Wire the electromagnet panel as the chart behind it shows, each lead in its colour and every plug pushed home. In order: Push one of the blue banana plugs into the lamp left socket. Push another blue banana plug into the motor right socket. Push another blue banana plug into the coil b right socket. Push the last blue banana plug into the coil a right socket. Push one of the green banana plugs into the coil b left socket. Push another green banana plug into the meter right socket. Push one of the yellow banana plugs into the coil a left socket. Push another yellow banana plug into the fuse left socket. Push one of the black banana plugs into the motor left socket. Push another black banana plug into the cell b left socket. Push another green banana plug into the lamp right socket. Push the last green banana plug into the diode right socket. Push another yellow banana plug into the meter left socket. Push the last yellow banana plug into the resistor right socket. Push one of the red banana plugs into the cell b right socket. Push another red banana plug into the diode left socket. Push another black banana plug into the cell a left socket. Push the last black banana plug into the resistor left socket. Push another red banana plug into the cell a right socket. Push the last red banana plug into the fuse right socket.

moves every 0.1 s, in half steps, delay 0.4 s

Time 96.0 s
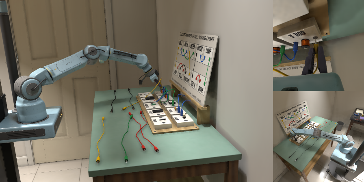C516 R536617688557582501497500600011e431558662

R500510500
R500510500
R500508500
hold
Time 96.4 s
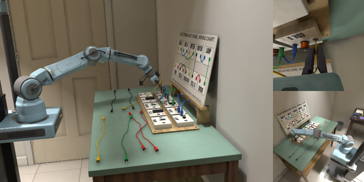C516 R537619688557582501497500600011e432560662

hold
R500514500
R500524500
R500532500
R500534500
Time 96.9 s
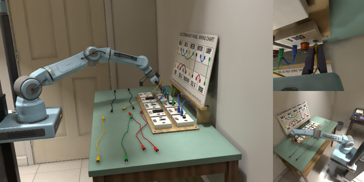C516 R537620688557582501497500600011e432560662

R500534500
hold
R500526500
R500524500
